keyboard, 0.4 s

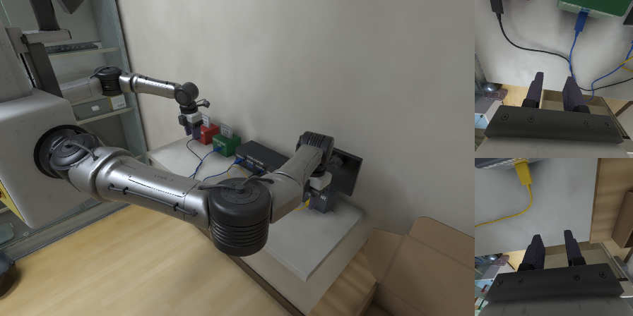R 200 510 583, 0 100 0, 68 0 -73, 36. L -185 506 992, 5 100 5, 69 0 -72, 36. Base. Camera 637, 0 53 85, 100 0 0

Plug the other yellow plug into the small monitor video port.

R> a2 s6 L> a6 f1 s2
